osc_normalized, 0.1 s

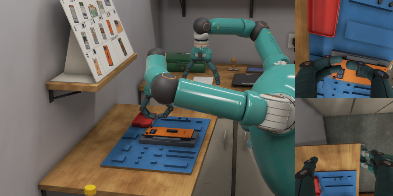R 378 -335 1030, 1 -1 -100, -100 0 -1, 126, tips 0 -75 146, 12 74 147, -12 74 147. L 494 6 969, 1 2 -100, -99 -15 -1, 7, tips 0 13 128, 12 -11 130, -12 -12 130. Base. Camera 89 1681 1602, 24 -92 -30, -97 -25 -2

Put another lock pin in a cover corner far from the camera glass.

[0.000, 0.000, 0.000, 0.000, 0.000, 0.000, -1.00, 0.000, 0.000, 0.000, 0.000, 0.000, 0.000, 0.000, 0.000, 0.000, -0.044, -0.113, -0.006, 0.004, -0.004, 0.253, 0.82, 0.000, 0.000, 0.000, 0.000, 0.000, 0.000, 0.000, 0.000, 0.000, 0.000, 0.000, 0.000]
